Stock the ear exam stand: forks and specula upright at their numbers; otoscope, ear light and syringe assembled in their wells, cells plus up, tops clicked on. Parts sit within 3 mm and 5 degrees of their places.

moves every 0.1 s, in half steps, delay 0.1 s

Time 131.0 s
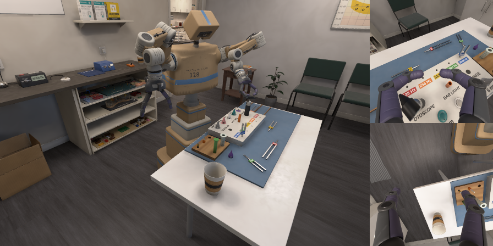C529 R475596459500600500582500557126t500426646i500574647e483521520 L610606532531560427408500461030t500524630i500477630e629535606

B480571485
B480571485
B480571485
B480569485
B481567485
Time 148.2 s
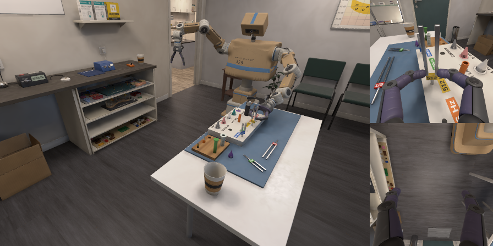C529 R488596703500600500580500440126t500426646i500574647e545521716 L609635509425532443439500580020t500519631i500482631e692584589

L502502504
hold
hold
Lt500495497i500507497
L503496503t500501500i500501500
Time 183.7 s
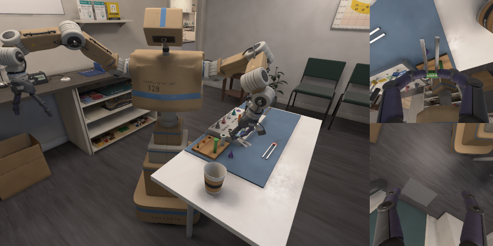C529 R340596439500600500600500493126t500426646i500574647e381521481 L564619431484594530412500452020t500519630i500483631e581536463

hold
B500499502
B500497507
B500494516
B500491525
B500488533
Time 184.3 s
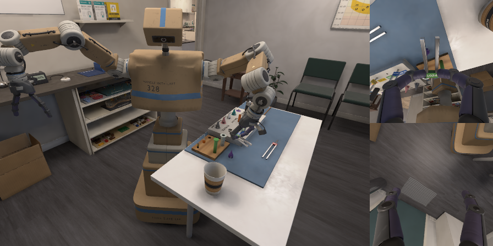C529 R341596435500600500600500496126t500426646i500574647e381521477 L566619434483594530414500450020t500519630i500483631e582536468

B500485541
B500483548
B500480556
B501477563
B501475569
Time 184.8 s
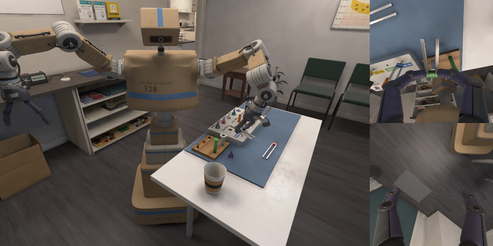C529 R351596414500600500599500513126t500426646i500574647e384521460 L573619450478594526423500436020t500519630i500483631e583536488

B501473574
B500472578
B501471580
L500498504 B501470584
B501469586
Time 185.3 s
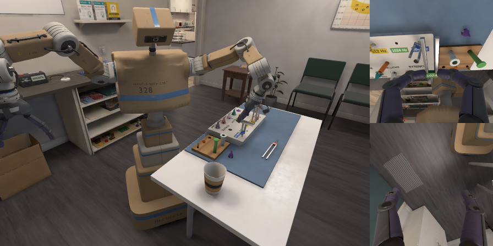C529 R375596383500600500592500540126t500426646i500574647e394521436 L577619479471594519444500417020t500519630i500483631e577536519

B501469586
B501469586
B501469585
B501469584
B501471579
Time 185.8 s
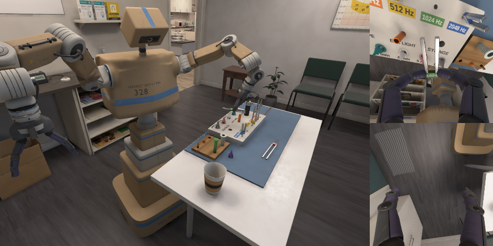C529 R410596358500600500575500566126t500426646i500574647e411521414 L573619511467594509472500404020t500519630i500483631e560536549

B501472577
B501474573
B501476566
B500478561
B500480554
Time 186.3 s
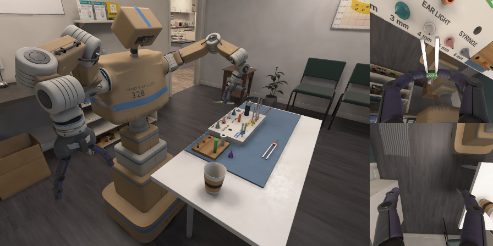C529 R445596345500600500555500583126t500426646i500574647e431521401 L562619537466594500498500400020t500519630i500483631e541536569

B500483546
B500486538
B500489532
B500492523
B500495514
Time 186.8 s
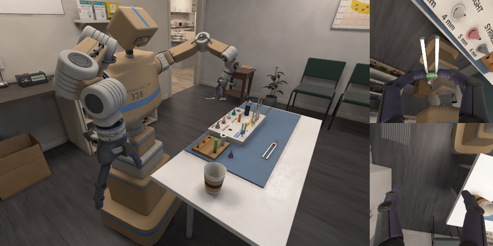C529 R465596343500600500542500591126t500426646i500574647e442521396 L553619549466594495513500401020t500519630i500483631e529536577

hold
hold
hold
L498498501499500498500
L504498489498502490500t500491496i500515492
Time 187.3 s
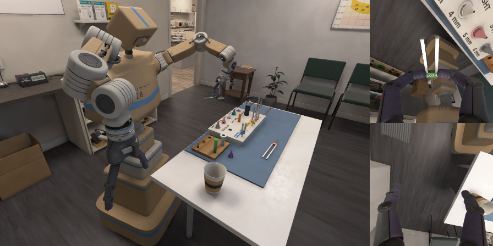C529 R468596343500600500541500591126t500426646i500574647e443521396 L552619551466594495515500401020t500519630i500483631e528536578

L516496476493506479500
L530496454487512460500
L544494435484516444500t500490495i500515491
L554492422481518432500t500490494e494510537
L558494416482518427500t500488493i500518489e500518526
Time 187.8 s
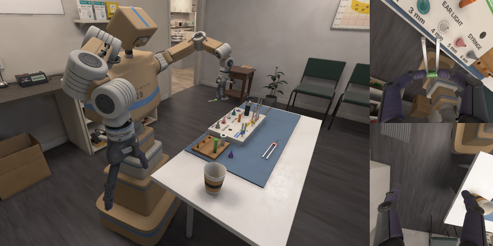C529 R468596343500600500541500591126t500426646i500574647e443521396 L561619539496599488503489401019t500519631i500483631e525536587

L560496413485518424500t500486492i500520487
L559498416486516423500t500485491i500523485
L559504414491516423500t500483489i500525483
L559514414493514423500t500481488i500527481
L556526417493512424500e537572440
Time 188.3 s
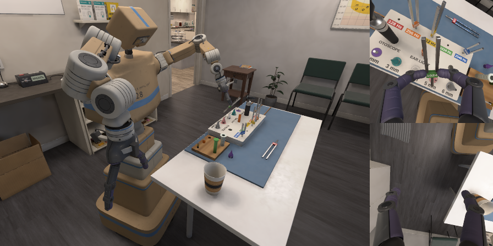C529 R468596343500600500541500591126t500426646i500574647e443521396 L579619517555580475478485404019t500519631i500483631e529542581

L553534421494510426500e536590437
L552536428498506435500t500481487e526590430
L548536434499504446500e517578427
L535528450500502465500e509562446
L521516467500502480500e502542464
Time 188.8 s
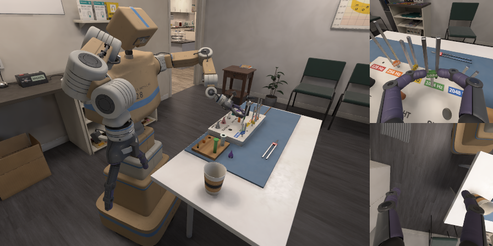C529 R468596342500600500541500591126t500426646i500574647e443521396 L593627497586540469467498406019t500519631i500483631e535562565

L509508485
L503502497
Lt500484490i500522486
Lt500488493i500517490
Lt500491494i500514492
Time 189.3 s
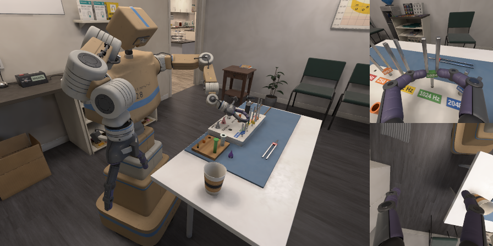C529 R468596342500600500541500591126t500426646i500574647e443521396 L596628493588535468466500406019t500519631i500483631e535564563

hold
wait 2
L499498503
L500498504
hold
hold
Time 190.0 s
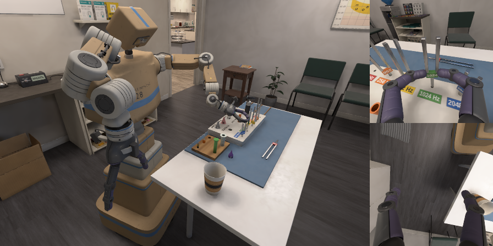C529 R468596342500600500541500591126t500426646i500574647e443521396 L596629494588535468466500406019t500519631i500483631e535564563

hold
L499496503
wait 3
L499498503
L499500503498504501500e499502503
L501502502497508499500e501500506
L502502504497510497500
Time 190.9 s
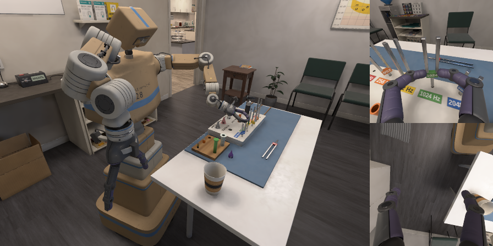C529 R468596342500600500541500591126t500426646i500574647e443521396 L596629494587535466464499407019t500519631i500483631e535564565

L502502504497510499500e500500504
L499504503e500508511
L499506503499504498500t500490494i500513493e501516506
L499504503e500516504
L499510503e500516500
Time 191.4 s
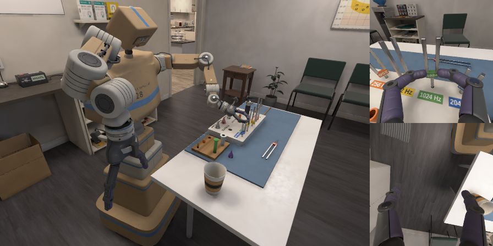C529 R467596343500600500541500591126t500426646i500574647e443521396 L596631494586533461459499409019t500519631i500483631e535565566

L499508503e499510498
L496510502
L499508503
L499508503
L499508503
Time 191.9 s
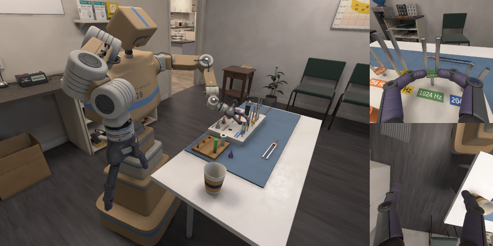C529 R468596342500600500541500591126t500426646i500574647e443521396 L596634494586533461459499409019t500519631i500483631e536567566

L499508503
L499508503
L499510503t500489493i500514492
L499508503t500487492i500517490
L499508503t500490494i500513493
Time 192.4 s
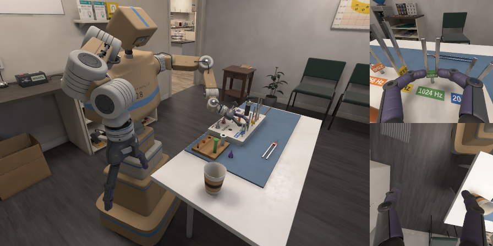C529 R468596342500600500541500591126t500426646i500574647e443521396 L596637494586533461459499409019t500519631i500483631e535569564

L499506503
L497504503
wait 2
L499498503
hold
Lt500495497i500507497
Lt500500501i500501500
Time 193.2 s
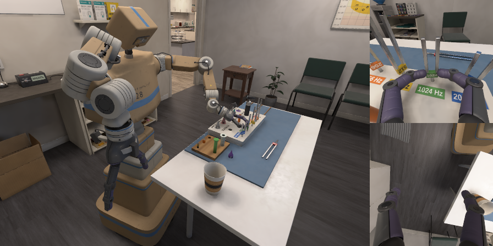C529 R468596342500600500541500591126t500426646i500574647e443521396 L596638494586533461459499409019t500519631i500483631e535570564

Lt500502500i500498500
Lt500505500i500495500
Lt500507499i500492500
Lt500504499
Li500496499
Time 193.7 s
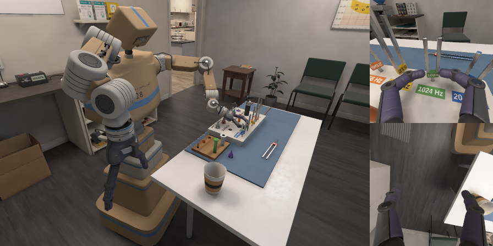C529 R468596342500600500541500591126t500426646i500574647e443521396 L596638494586533461459499409031t500525631i500478631e535570564

hold
hold
hold
hold
hold
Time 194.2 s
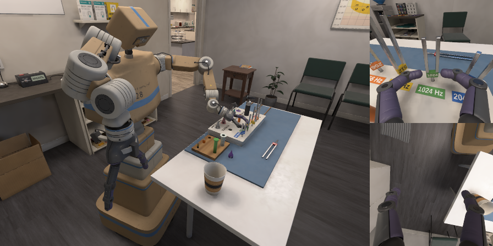C529 R468596342500600500541500591126t500426646i500574647e443521396 L596638494586533461459499409034t500526630i500475630e535570564

hold
hold
hold
L489496505
L481494511
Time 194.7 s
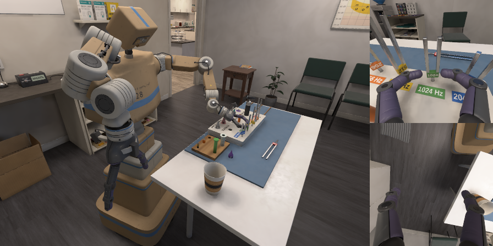C529 R468596342500600500541500591126t500426646i500574647e443521396 L596638494586533461459499409034t500526630i500475630e535570564

L465488520501500502500
L451482528502500506500
L442474538506500513500
L439468546509498520500
L441466550512500528500
